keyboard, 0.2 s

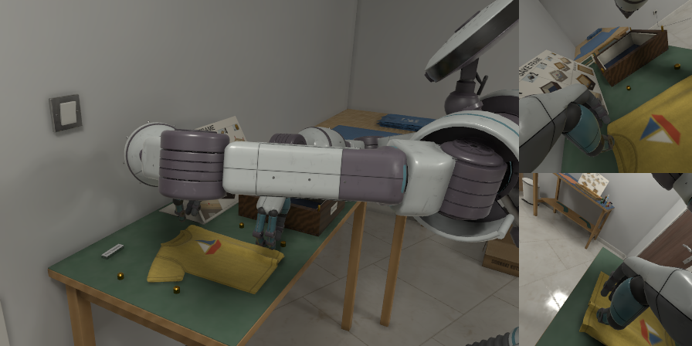R 53 558 1028, 1 100 0, -47 0 -88, 27, tips 21 34 153, 30 81 155, 5 81 154. L -201 558 1173, 0 100 1, -48 1 -88, 27, tips 22 -35 153, 30 -81 155, 6 -82 155. Base. Camera 637, 1 34 94, 100 -3 0

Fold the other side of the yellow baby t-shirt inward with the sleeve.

R> a10 r6 s19 L> a10 r6 s19
